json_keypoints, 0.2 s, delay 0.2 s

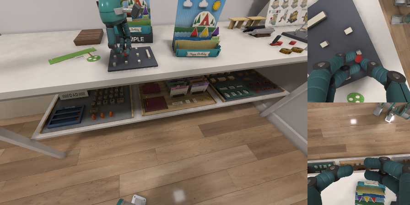R 436 -215 275, 0 0 -100, -48 88 0, 17, tips 0 -18 129, 12 16 131, -12 16 131. L 506 250 50, 0 0 -100, -100 1 0, 2, tips 0 11 145, 12 -12 147, -12 -4 145. Base. Head 18 50. Camera 181 24 219, 61 20 -77, 31 -95 0
{"right": {"points": [435.6, -214.8, 395.2, 444.3, -231.4, 275.2, 426.9, -199.3, 275.1], "thumb": [0.0, -17.5, 129.3], "index": [11.5, 16.1, 131.0], "middle": [-11.5, 16.2, 130.5]}, "left": {"points": [505.3, 250.6, 170.3, 494.8, 250.2, 50.3, 516.6, 249.9, 50.4], "thumb": [0.0, 10.6, 145.1], "index": [11.5, -12.3, 147.4], "middle": [-11.5, -4.3, 145.0]}, "base": [0.0, 0.0, 0.000], "head": [0.318, 0.874]}

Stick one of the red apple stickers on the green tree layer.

{"right": {"points": [435.7, -214.8, 395.3, 444.4, -231.4, 275.3, 426.9, -199.3, 275.2], "thumb": [0.0, -17.0, 130.1], "index": [11.5, 16.5, 131.3], "middle": [-11.5, 16.0, 130.4]}, "left": {"points": [505.2, 250.8, 190.8, 495.4, 250.3, 70.7, 515.4, 250.1, 70.8], "thumb": [0.0, 5.7, 143.1], "index": [11.5, -3.5, 144.4], "middle": [-11.5, -4.5, 144.9]}, "base": [0.1, 0.0, 0.000]}
